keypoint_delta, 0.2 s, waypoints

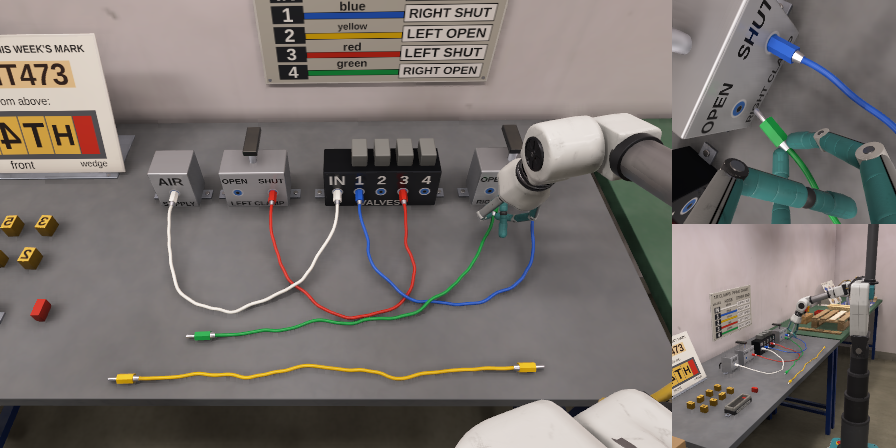R 291 694 582, 1 92 40, -2 40 -92, 35, tips 0 53 154, 9 4 201, -8 1 202. Base. Camera 1594, -1 78 63, 100 2 0

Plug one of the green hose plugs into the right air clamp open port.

R499501501498506486500494512t500500500i491499497m509499497 B500500500
